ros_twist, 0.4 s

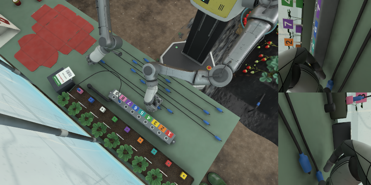R 696 -436 837, 1 -70 -71, 100 2 0, 10, tips 17 32 122, 18 69 123, 7 47 80, -11 43 71. L 694 95 836, -3 71 -71, -100 -4 0, 10, tips 17 -32 122, 18 -69 124, 7 -47 80, -11 -44 71. Base. Camera 932 191 1817, -23 -23 -95, -63 78 -3

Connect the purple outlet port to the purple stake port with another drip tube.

right_twist: {linear: {x: 0.002, y: 0.000, z: -0.027}, angular: {x: 0.00, y: 0.00, z: 0.00}}
right_gripper: {position: 0.010}
right_thumb: {thumb_x: 0.000, thumb_y: 0.000, thumb_z: 0.000}
right_index: {index_x: 0.000, index_y: 0.000, index_z: 0.000}
right_middle: {middle_x: 0.000, middle_y: 0.000, middle_z: 0.000}
right_ring: {ring_x: 0.000, ring_y: 0.000, ring_z: 0.000}
left_twist: {linear: {x: -0.001, y: 0.000, z: -0.029}, angular: {x: 0.00, y: 0.00, z: 0.00}}
left_gripper: {position: 0.010}
left_thumb: {thumb_x: 0.000, thumb_y: 0.000, thumb_z: 0.000}
left_index: {index_x: 0.000, index_y: 0.000, index_z: 0.000}
left_middle: {middle_x: 0.000, middle_y: 0.000, middle_z: 0.000}
left_ring: {ring_x: 0.000, ring_y: 0.000, ring_z: 0.000}
cmd_vel: {linear: {x: 0.000, y: 0.000}, angular: {z: 0.000}}
